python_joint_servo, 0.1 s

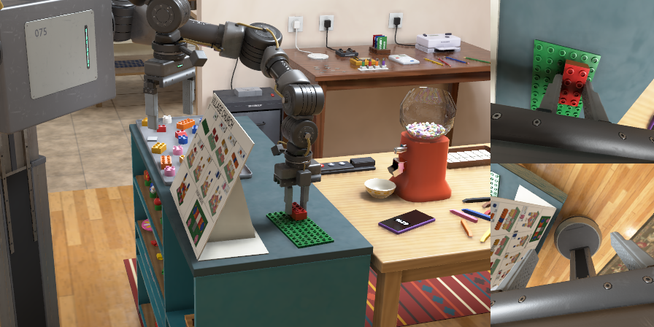R joints 141 -1 -131 108 -36 38 -161, 456 -38 363, 0 0 -100, 0 -100 0, 110. L joints 78 37 -103 76 -68 -4 91, 561 347 34, 0 0 -100, 61 80 0, 30. Torso joints 776. Base. Camera 1295 -1184 803, -47 81 -36, 86 51 2
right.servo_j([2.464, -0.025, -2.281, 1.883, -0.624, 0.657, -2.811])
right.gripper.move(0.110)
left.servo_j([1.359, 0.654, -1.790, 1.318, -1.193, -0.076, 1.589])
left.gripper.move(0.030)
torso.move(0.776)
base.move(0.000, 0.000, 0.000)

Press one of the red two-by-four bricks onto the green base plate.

right.servo_j([2.464, -0.025, -2.280, 1.884, -0.624, 0.657, -2.811])
left.servo_j([1.355, 0.643, -1.793, 1.307, -1.190, -0.083, 1.589])
left.gripper.move(0.000)
